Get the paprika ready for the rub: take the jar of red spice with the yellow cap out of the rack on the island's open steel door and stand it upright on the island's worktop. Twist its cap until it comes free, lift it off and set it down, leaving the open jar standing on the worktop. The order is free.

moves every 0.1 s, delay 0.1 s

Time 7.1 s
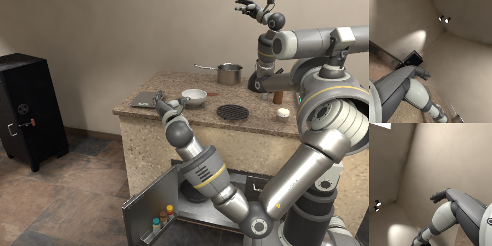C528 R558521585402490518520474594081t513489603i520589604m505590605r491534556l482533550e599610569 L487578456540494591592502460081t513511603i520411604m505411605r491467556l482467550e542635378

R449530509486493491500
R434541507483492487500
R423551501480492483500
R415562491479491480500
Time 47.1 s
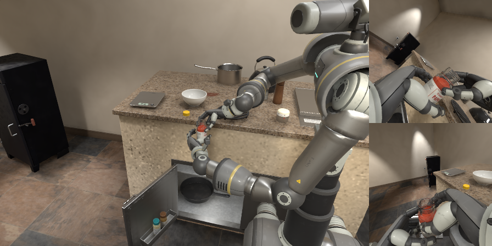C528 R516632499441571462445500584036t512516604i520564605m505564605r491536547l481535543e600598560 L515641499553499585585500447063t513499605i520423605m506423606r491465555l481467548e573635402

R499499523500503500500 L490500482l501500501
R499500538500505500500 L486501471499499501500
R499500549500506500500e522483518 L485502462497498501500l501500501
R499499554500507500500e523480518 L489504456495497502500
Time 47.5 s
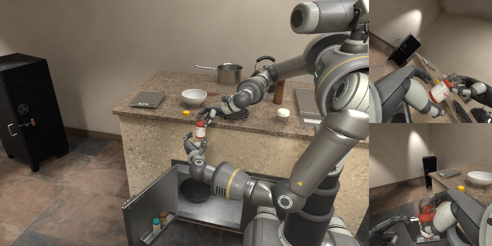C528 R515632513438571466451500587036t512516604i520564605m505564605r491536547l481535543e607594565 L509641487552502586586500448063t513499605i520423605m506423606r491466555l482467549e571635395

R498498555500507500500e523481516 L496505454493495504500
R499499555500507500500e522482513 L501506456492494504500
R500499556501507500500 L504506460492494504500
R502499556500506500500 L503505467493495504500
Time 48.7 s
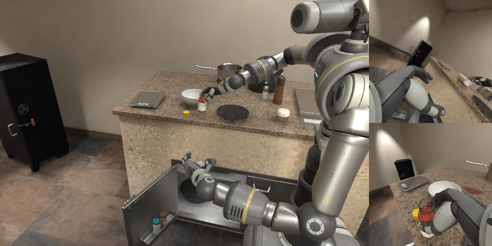C528 R523635579432571482474499597036t512516604i520564605m505564605r491536547l481535543e632576576 L509645461540521589591500459063t513499605i520423605m506423606r491466556l482467550e580633373

R502517506
R500512500
hold
hold
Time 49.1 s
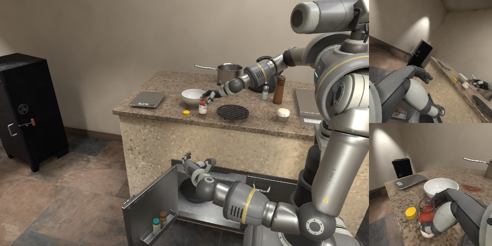C528 R524640581432571483475499597036t512516604i520564605m505564605r491536547l481535543e631578575 L509645461540521589591500459063t513499605i520423605m506423606r491466556l482467550e580633373

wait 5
R500500499
R500502499
R500504500
R500505500
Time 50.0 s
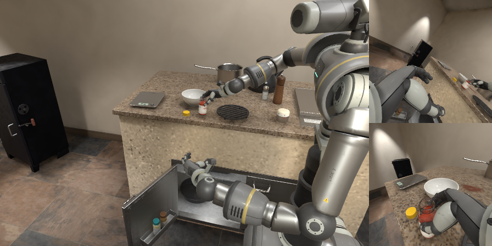C528 R524641580432571483475499597036t512516604i520564605m505564605r491536547l481535543e631579575 L509645461540521589591500459063t513499605i520423605m506423606r491466556l482467550e580633373

R500505500
R500505500
R500505500
R501506500
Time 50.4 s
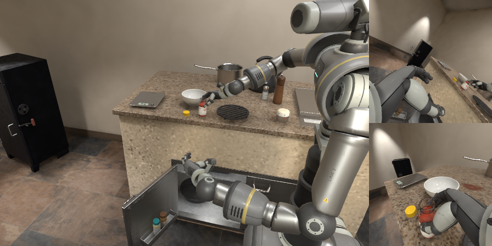C528 R524643580432571483474499597036t512516604i520564605m505564605r491536547l481535543e630580575 L509645461540521589591500459063t513499605i520423605m506423606r491466556l482467550e580633373

R501506500
R500500500
R500499501
hold
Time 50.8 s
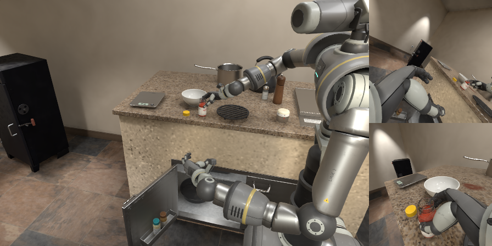C528 R524643580432571483474499597036t513515604i520564605m505564605r491536547l481535543e630580575 L509645461540521589591500459063t513499605i520423605m506423606r491466556l482467550e580633373

R501500500
hold
hold
Rt500516497i499490499m501493499
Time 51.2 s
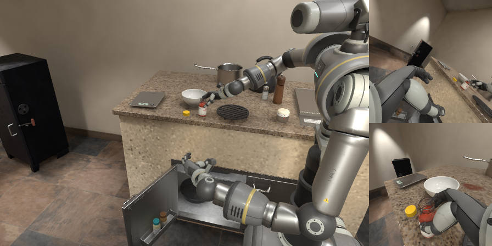C528 R524643580432571483475499597036t513516604i520564605m505564605r491536547l481535543e631580575 L509645461540521589591500459063t513499605i520423605m506423606r491466556l482467550e580633373

Rt500506500i500497500m500498500
Rt500499500i500501500m499500500
Rm499501500
Ri500501500
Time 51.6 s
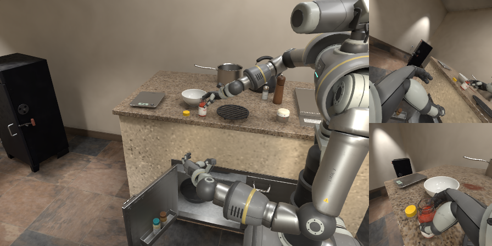C528 R524643580432571483475499597039t513513605i520565606m504565605r491536547l481535543e631580575 L509645461540521589591500459063t513499605i520423605m506423606r491466556l482467550e580633373

Rt500500499i500501500m500501500
Rt500498500i500503500m500503500
Rt500492500i500506500m501507500r500500501l500499502
Rt500490500i500509500m501510500r500497503
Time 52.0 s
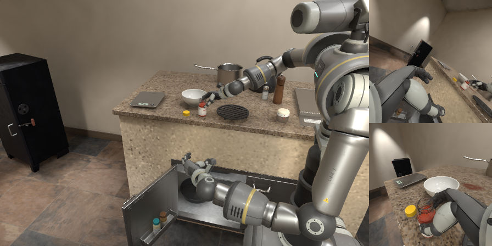C528 R524643580432571483475499597045t513511604i520569606m504569605r491536548l481535544e631580575 L509645461540521589591500459063t513499605i520423605m506423606r491466556l482467550e580633373

Rt500490500i500509500m501510500r500498505l501498504
R500500500t500494500m500505500r500500504l500500503
Rr500500503
Rl500500501
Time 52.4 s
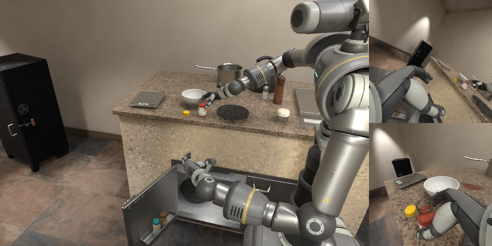C528 R524643580432571483475499597064t512501604i520577606m505577605r492534553l481534548e631580575 L509645461540521589591500459063t513499605i520423605m506423606r491466556l482467550e580633373

Rr500500502l500500501
Rr500500502
Rl500500501
R502498501r500500501l501499502
R510489503
R518478504
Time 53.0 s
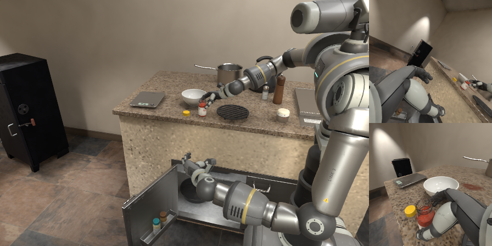C528 R525641581432571483475499597064t512501604i520577606m505577605r492534555l482533550e632578575 L508645461540521589591500459063t513499605i520423605m506423606r491466556l482467550e580633373

R523466500
R523458492
R513457479
R503460468
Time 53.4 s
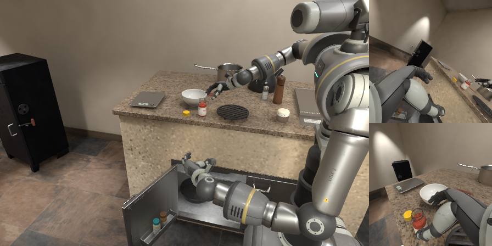C528 R534625577432571483475499597064t512501604i520578606m505577605r492534555l482533550e642568576 L509645461540521589591500459063t513499605i520423605m506423606r491466556l482467550e580633373

R497465465
R496472470
R497484483
R499495494
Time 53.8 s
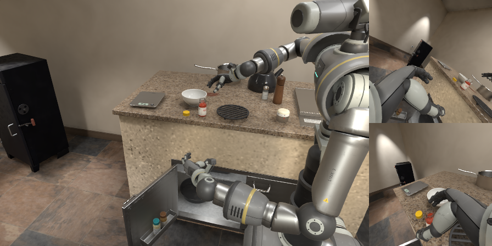C528 R533613565432571483475499597064t512501604i520578606m505577605r492534555l482533550e641567577 L509645461540521589591500459063t513499605i520423605m506423606r491466556l482467550e580633373

hold
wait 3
R500500501
hold
R500500501
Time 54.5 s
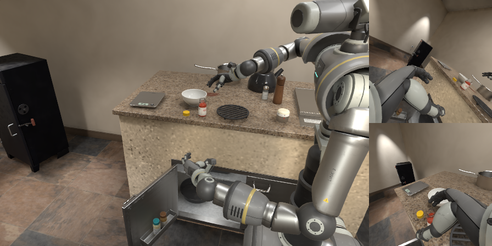C528 R533613565432571483475499597064t512501604i520578606m505577605r492534555l482533550e641567577 L509645461540521589591500459063t513499605i520423605m506423606r491466556l482467550e580633373

hold
hold
hold
hold
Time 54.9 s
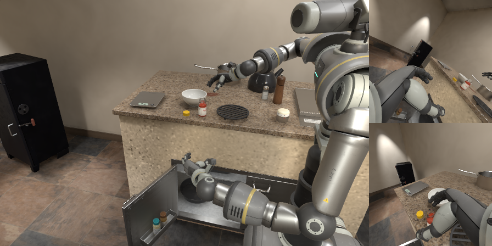C528 R533613566432571483475499597064t512501604i520578606m505577605r492534555l482533550e641567577 L509645461540521589591500459063t513499605i520423605m506423606r491466556l482467550e580633373

hold
hold
hold
hold
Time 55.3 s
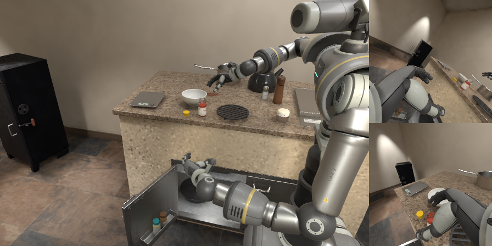C528 R533613565432571483475499597064t512501604i520578606m505577605r492534555l482533550e641567577 L509645461540521589591500459063t513499605i520423605m506423606r491466556l482467550e580633373

done
